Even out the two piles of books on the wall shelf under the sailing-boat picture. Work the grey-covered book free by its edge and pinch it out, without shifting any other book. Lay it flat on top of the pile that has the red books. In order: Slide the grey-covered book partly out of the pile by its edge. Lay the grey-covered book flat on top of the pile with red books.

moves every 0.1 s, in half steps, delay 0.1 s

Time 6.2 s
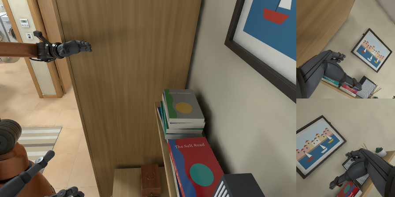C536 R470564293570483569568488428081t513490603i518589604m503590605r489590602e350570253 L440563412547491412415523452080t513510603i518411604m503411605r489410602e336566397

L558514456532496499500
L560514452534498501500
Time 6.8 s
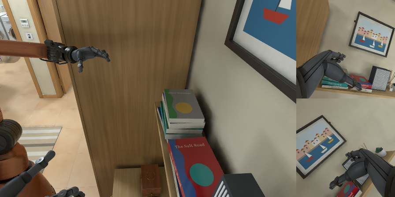C536 R470564293570483569568488428081t513490603i518589604m503590605r489590602e350570253 L461570396550526417417540462080t513510603i518411604m503411605r489410602e346564400

L566516457534496499500
L569514459534494499500
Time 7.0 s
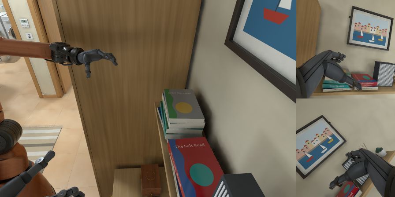C536 R470564293570483569568488428081t513490603i518589604m503590605r489590602e350570253 L467571393551534421417544466080t513510603i518411604m503411605r489410602e348563401

L569514461534494499500
L569514463534494501500
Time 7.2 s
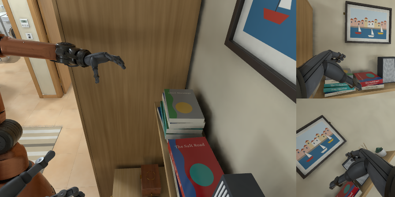C536 R470564293570483569568488428081t513490603i518589604m503590605r489590602e350570253 L474573389552544427418549471080t513510603i518411604m503411605r489410602e354563402

L571516467536494501500
L573516467536494499500
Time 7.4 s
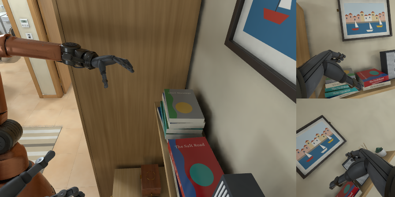C536 R470564293570483569568488428081t513490603i518589604m503590605r489590602e350570253 L482576385553554435418552476080t513510603i518411604m503411605r489410602e360563403

L575516469534494499500
L573516471534494501500
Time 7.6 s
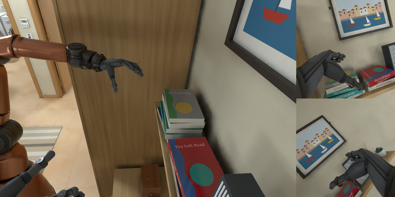C536 R470564293570483569568488428081t513490603i518589604m503590605r489590602e350570253 L490578381555562444419555482080t513510603i518411604m503411605r489410602e367563404

L573516473534494501500
L575516475534494499500
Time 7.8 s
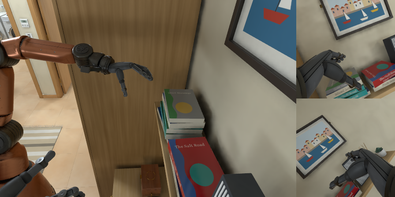C536 R470564293570483569568488428081t513490603i518589604m503590605r489590602e350570253 L499580378555569453419557488080t513510603i518411604m503411605r489410602e374564405

L575518473534494499500
L575520471536492499500
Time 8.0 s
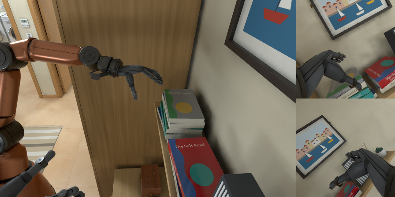C536 R470564293570483569568488428081t513490603i518589604m503590605r489590602e350570253 L509583375556575466419558495080t513510603i518411604m503411605r489410602e387566400

L575518473536492499500
L573518473534494499500
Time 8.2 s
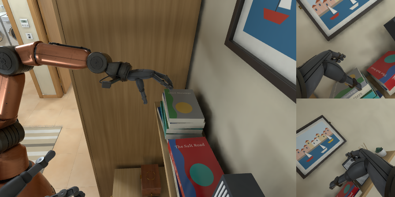C536 R470564293570483569568488428081t513490603i518589604m503590605r489590602e350570253 L518585372558579479419559502080t513510603i518411604m503411605r489410602e395567393

L559516480528496499500
L542510486518496499500
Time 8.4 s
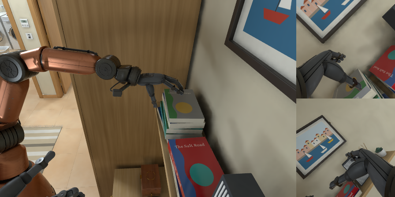C536 R470564292570483569568488428081t513490603i518589604m503590605r489590602e350570253 L523587370558580486419559506080t513510603i518411604m503411605r489410602e399568390

L522504493510496500500
L508502498
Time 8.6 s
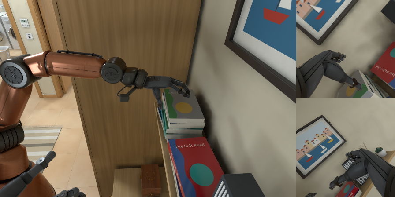C536 R471564293570483569568488428081t513490603i518589604m503590605r489590602e350570253 L527587369558581492419559508080t513510603i518411604m503411605r489410602e404570385

L502500500502500498500
hold
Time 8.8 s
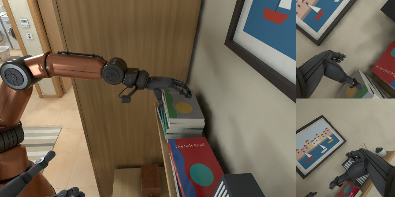C536 R470564293570483569568488428081t513490603i518589604m503590605r489590602e350570253 L528587369559581493420559509080t513510603i518411604m503411605r489410602e405571384

hold
hold
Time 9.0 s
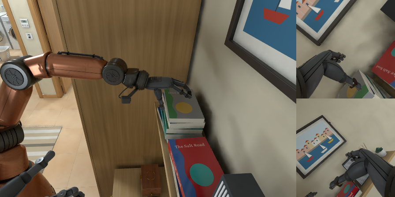C536 R470564293570483569568488428081t513490603i518589604m503590605r489590602e350570253 L528588369559581493420559509080t513510603i518411604m503411605r489410602e405571384

L502500500
L516510497500494498500
L536522497500488494500
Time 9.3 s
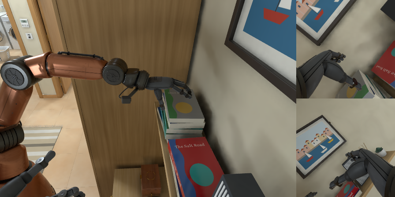C536 R470564293570483569568488428081t513490603i518589604m503590605r489590602e350570253 L528588369559581493420559509080t513510603i518411604m503411605r489410602e405571384

L562534494500482488500
L578542493499476484500
